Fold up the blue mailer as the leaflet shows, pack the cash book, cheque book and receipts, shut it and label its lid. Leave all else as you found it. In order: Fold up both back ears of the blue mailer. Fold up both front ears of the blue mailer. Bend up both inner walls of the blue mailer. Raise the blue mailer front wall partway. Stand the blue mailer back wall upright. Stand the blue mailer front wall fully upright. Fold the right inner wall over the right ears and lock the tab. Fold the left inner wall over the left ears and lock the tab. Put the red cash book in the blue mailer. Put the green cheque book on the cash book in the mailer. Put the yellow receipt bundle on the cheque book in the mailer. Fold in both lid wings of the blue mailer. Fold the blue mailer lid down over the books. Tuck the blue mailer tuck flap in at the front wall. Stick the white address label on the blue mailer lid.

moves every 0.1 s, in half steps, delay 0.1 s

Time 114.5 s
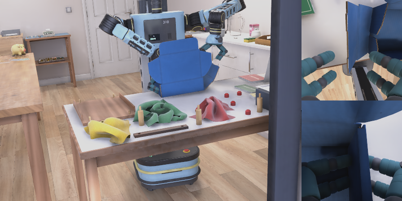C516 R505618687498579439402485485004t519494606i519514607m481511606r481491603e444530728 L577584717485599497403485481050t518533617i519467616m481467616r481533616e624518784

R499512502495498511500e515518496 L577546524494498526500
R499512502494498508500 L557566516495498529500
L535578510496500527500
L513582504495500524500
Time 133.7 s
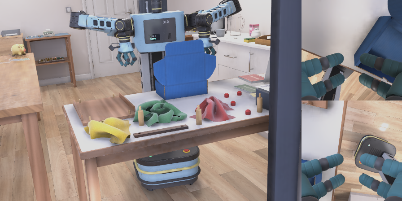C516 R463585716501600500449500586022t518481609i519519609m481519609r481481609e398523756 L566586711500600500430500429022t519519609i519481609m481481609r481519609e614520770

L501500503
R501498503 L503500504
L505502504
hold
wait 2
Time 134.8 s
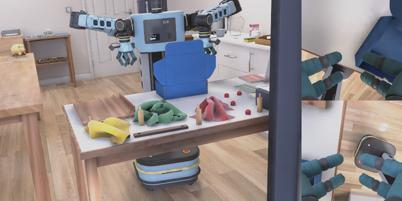C516 R463585716500600500449500586022t518481609i519519609m481519609r481481609e398523756 L566587711500600500430500429028t519522614i519478613m481478613r481522613e614520770

Lt500534509i500465510m500465510r500535510
Lm500478502
Lt500509499i500490499m500490499r500511499
hold
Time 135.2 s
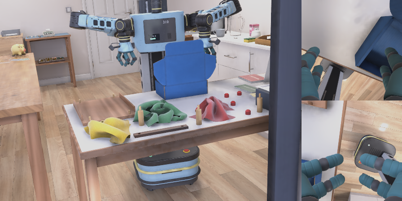C516 R463585716500600500449500586022t518481609i519519609m481519609r481481609e398523756 L566587711500600500430500429111t519565632i519437631m481436632r481563632e614520770

Li500498500
Rt500498503i500502503m500502503r500498503
Rt500489513i500511513m500511513r500488513
Rt500474520i500528521m500528521r500471521
Rt500463518i500539519m500539519r500460519
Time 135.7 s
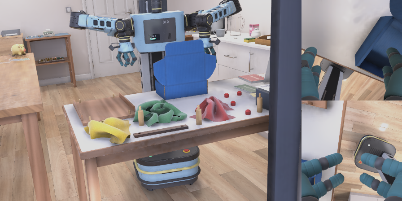C516 R463585716500600500449500586029t519477614i519522613m481522613r481478613e398523756 L566587711500600500430500429112t519566631i519434631m481435631r481566631e614520770

Rt500466508i500535510m500535510r500465510
Rt500479502i500521503r500479503
Rt500491499i500511499m500511499r500490499
Rt500497500
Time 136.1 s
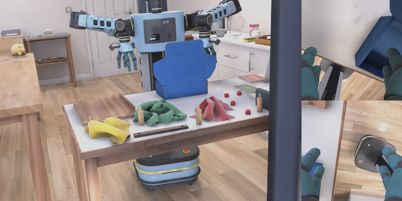C516 R463585716500600500449500586104t519439631i519559632m481559632r481440632e398523756 L566587711500600500430500429112t519566631i519434631m481435631r481566631e614520770

Ri500502500
Rr500499500 L525500512500506500500
L569502531500516500500
L611506546500524500500
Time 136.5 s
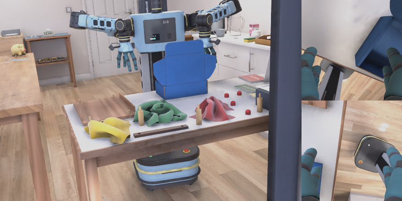C516 R463585716500600500449500586112t519434631i519566631m481566631r481434631e398523756 L567587711500600500429500429112t519566631i519434631m481435631r481566631e615520771

L635508556500530500500e571522592
L642510559500532500500e566528598
L644510560501534498500e558532601
L644510560501534498500e549536601
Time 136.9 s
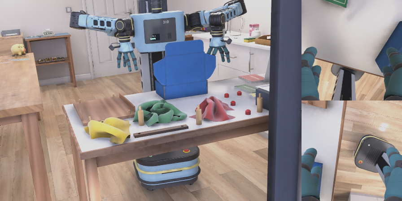C516 R463585716500600500449500586112t519434631i519566631m481566631r481434631e398523756 L587588719499600500420499441112t519566631i519434631m481435631r481566631e626524785

L644510560501534498500
L644510560501534498500
L646510561501534498500
L641518558501532498500
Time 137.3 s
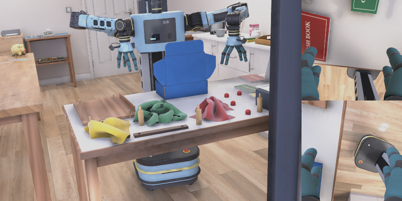C516 R463585716500600500449500586112t519434631i519566631m481566631r481434631e398523756 L610589728499600499410499457112t519566631i519434631m481434631r481566631e634530801

L632532554501530498500
L605556544501524498500
L566582529
L532582515
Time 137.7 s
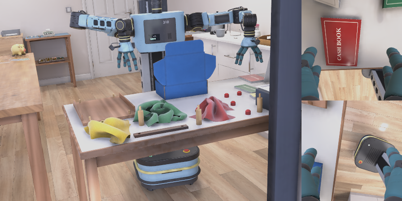C516 R463585716500600500449500586112t519434631i519566631m481566631r481434631e398523756 L632594736499600499404499473112t519566631i519434631m481434631r481566631e636537813

L512556508
hold
hold
hold
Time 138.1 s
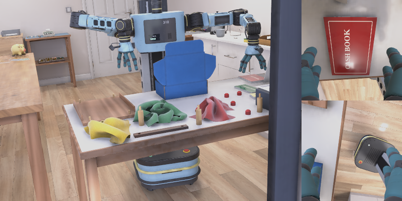C516 R463585716500600500449500586112t519434631i519566631m481566631r481434631e398523756 L636605738499600500403500476112t519566631i519434631m481434631r481566631e636539814

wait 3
L497498501
L496498498
hold
hold
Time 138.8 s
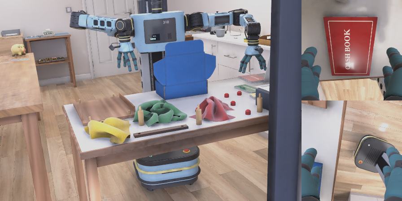C516 R463585716500600500449500586112t519434631i519566631m481566631r481434631e398523756 L636605738500600500403500476112t519566631i519434631m481434631r481566631e636539814

hold
hold
L502526505
L505552509
L504564511500498500500
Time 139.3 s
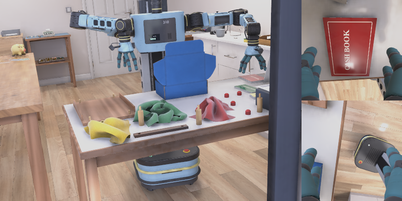C516 R463585716500600500449500586112t519434631i519566631m481566631r481434631e398523756 L636606738500600500403500476112t519566631i519434631m481434631r481566631e636539814

L502558510
L499538506
L498520504
hold
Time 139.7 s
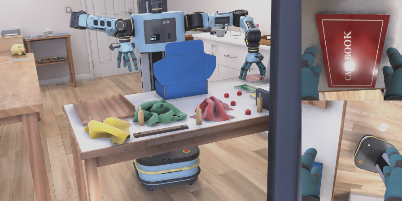C516 R464585716500600500449500586112t519434631i519566631m481566631r481434631e398523756 L637615739500600500403500475112t519566631i519434631m481434631r481566631e636540813

hold
L499498502
hold
Lt500488500i500512500m500512500r500488500
hold
